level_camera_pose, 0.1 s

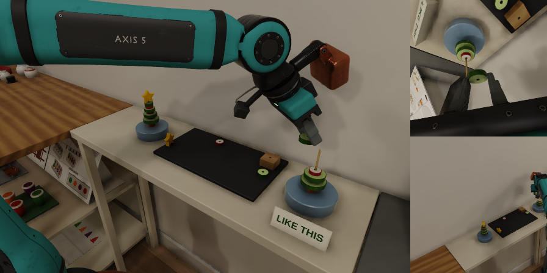R 204 266 473, 55 82 13, -22 0 97, 32. Camera 429, -1 49 87, 100 3 0
R551567368555582513478500597032

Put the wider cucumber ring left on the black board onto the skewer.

R556566364555582512479500598023
